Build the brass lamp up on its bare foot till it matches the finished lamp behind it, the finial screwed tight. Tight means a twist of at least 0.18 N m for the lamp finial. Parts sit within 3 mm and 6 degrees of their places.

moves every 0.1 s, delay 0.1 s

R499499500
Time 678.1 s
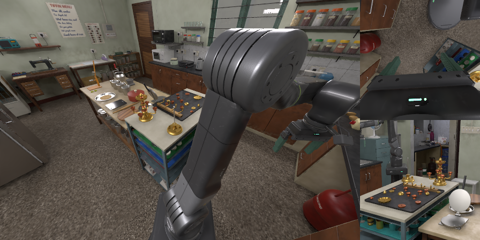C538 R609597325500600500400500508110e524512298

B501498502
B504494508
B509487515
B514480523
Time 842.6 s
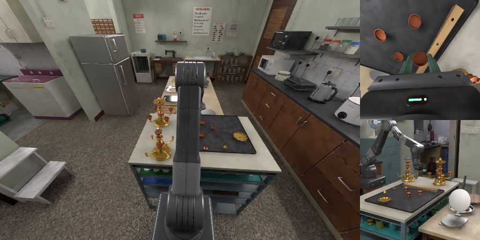C538 R528639431500600500410500456039e507533354

R452494477
R452494477
R451494477
R451494477
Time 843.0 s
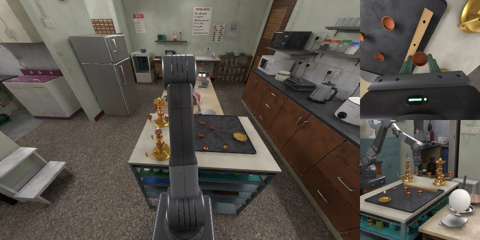C538 R507637422500600500410501456039e498527345

R452495476
R452495476
R452494477
R452494478
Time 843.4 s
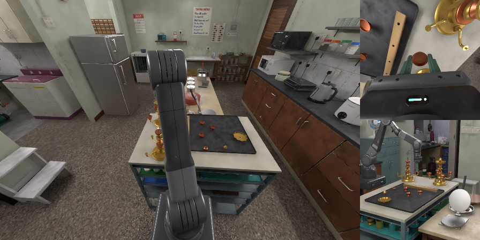C538 R485635412500600500410501456039e490523336

R452495477
R453494477
R455494478
R465496482
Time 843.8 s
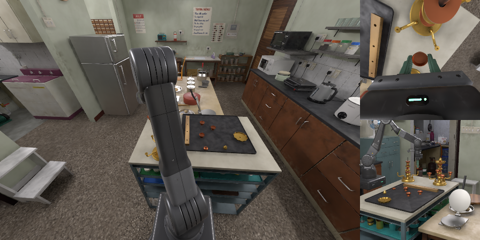C538 R464633403500600500410501456039e483521329

R477497488
R489498494
hold
hold
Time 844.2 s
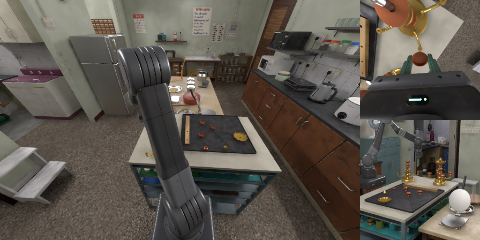C538 R453631398500600500410500456039e479521326

hold
R501499499
hold
R502499499
hold
R502499499
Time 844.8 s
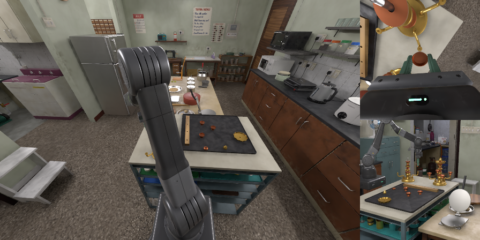C538 R453631398500600500410500456039e479521326

hold
hold
R500511500499500499500
R499522500497500498500
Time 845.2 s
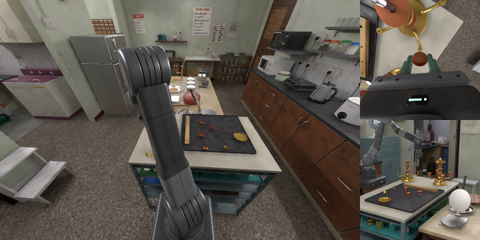C538 R453632398500600500410500456039e479521326

R499524500
R500520500499500499500
R501515499
R501510499
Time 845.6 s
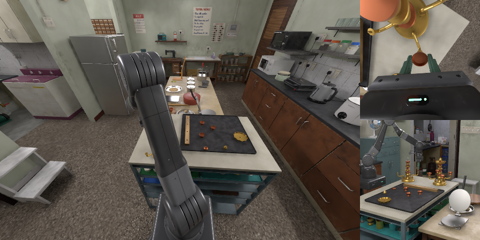C538 R453641398502600497410501456039e475524332

R502508498
R502506498
hold
R501500499
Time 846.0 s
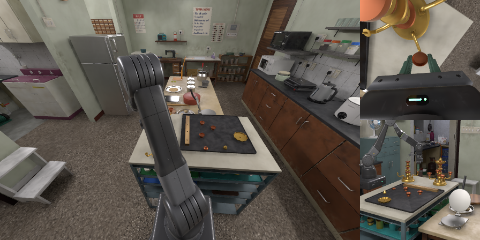C538 R453645398503600497410501456039e474526334

hold
hold
R501500498500500500517
hold
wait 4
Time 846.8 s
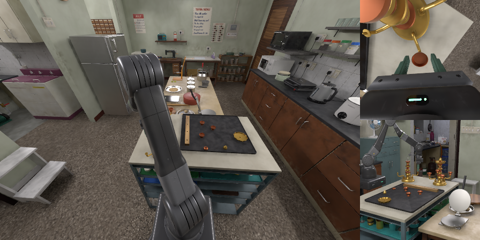C538 R453646398503600497410501456056e474526334

R502490501
R504474502
R514470508500500501500
R531480517
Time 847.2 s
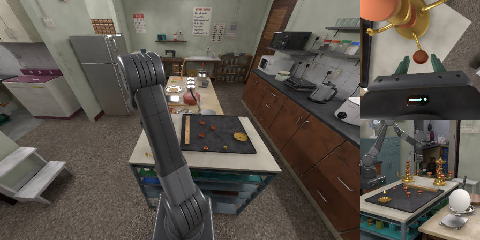C538 R453641398503600497410501456056e476524332

R543493523
R546502525501500500500
R547507525
R547508526501500500500
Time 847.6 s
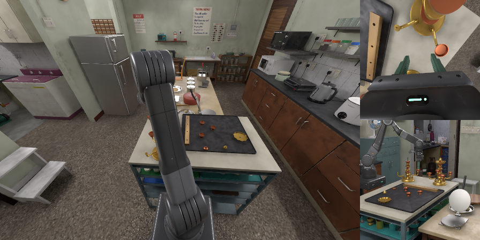C538 R469636407502600497410500456056e483524335

R547508526
R547508525501500500500
R547509524
R547508525501500500500
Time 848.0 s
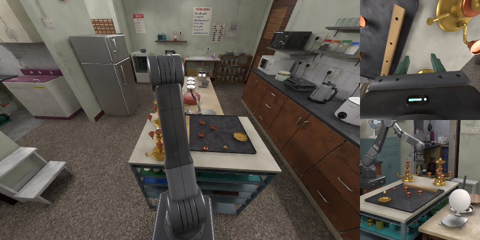C538 R490640419501600498410500456056e490528344

R546508526
R546508525501500500500
R546508525
R547508525
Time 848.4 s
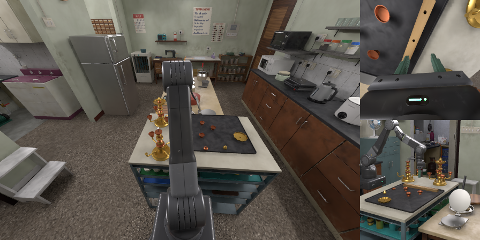C538 R510644430500600498410500456056e499534354

R547508525501500500500
R546508525
R545508525
R545508525501500500500
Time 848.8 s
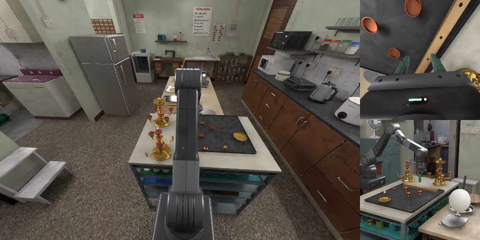C538 R530648441500600499410500456056e509543364

R539507521
R529505515
R517502509
hold
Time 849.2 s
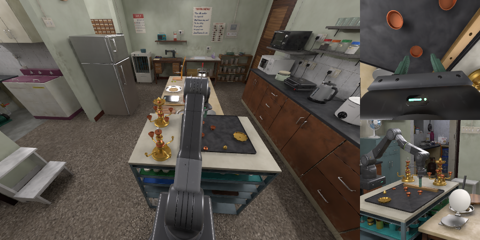C538 R547651450500600499410499456056e518553372

R501499500
hold
hold
hold
